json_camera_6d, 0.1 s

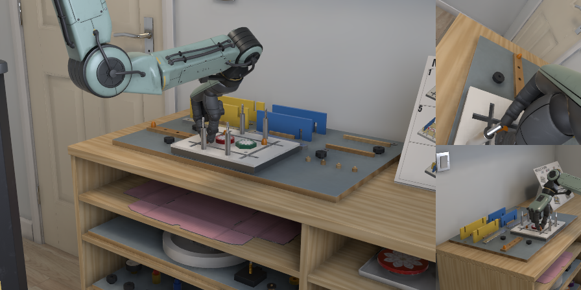R -27 -27 1502, 0 95 31, -54 -26 80, 1, tips 19 41 148, 22 68 150, 8 54 76, -14 52 67. Base. Camera 495, 0 -95 -31
{"arm": {"position": [-0.027, -0.027, 1.502], "rotation": [-0.841, 0.169, -0.514, -0.541, -0.258, 0.800], "gripper": 0.001, "thumb": [0.019, 0.041, 0.148], "index": [0.022, 0.068, 0.150], "middle": [0.008, 0.054, 0.076], "ring": [-0.014, 0.052, 0.067]}, "base": [0.000, 0.000, 0.000]}

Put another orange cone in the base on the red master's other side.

{"arm": {"position": [-0.028, -0.023, 1.503], "rotation": [-0.841, 0.169, -0.514, -0.541, -0.258, 0.801], "gripper": 0.000, "thumb": [0.021, 0.050, 0.145], "index": [0.024, 0.059, 0.147], "middle": [0.008, 0.054, 0.076], "ring": [-0.014, 0.052, 0.067]}, "base": [0.000, 0.000, 0.000]}
